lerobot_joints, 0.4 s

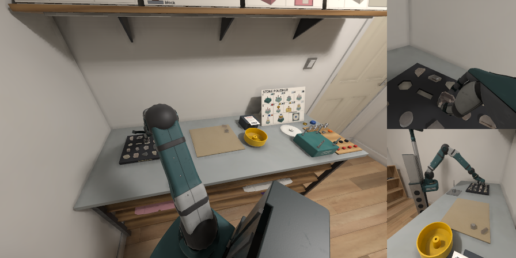R joints 21 35 100 4 32, 670 -204 808, 25 24 -94, 69 -72 0, 13, tips 15 27 125, 15 66 125, 6 45 62. Torso joints 480. Base. Head -51 39. Camera -6 106 1443, 49 -60 -63, -78 -63 0
{"j1.pos": 21.2, "j2.pos": 34.8, "j3.pos": 99.9, "j4.pos": 3.6, "j5.pos": 31.8, "grip.pos": 14, "thumb_x.pos": 15.3, "thumb_y.pos": 27.2, "thumb_z.pos": 124.6, "index_x.pos": 15.5, "index_y.pos": 65.8, "index_z.pos": 125.1, "middle_x.pos": 6.4, "middle_y.pos": 45.0, "middle_z.pos": 62.5, "t1.pos": 480.0, "forward.pos": 0.0, "left.pos": 0.0, "turn_left.pos": 0.0, "pan.pos": -51.1, "tilt.pos": 39.0}

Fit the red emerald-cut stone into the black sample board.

{"j1.pos": 21.2, "j2.pos": 35.3, "j3.pos": 99.8, "j4.pos": 3.4, "j5.pos": 31.3, "grip.pos": 0, "thumb_x.pos": 16.0, "thumb_y.pos": 34.9, "thumb_z.pos": 123.0, "index_x.pos": 16.2, "index_y.pos": 59.1, "index_z.pos": 124.1, "middle_x.pos": 6.4, "middle_y.pos": 45.1, "middle_z.pos": 62.4, "t1.pos": 480.0, "forward.pos": 0.0, "left.pos": 0.0, "turn_left.pos": 0.0, "pan.pos": -51.0, "tilt.pos": 39.0}
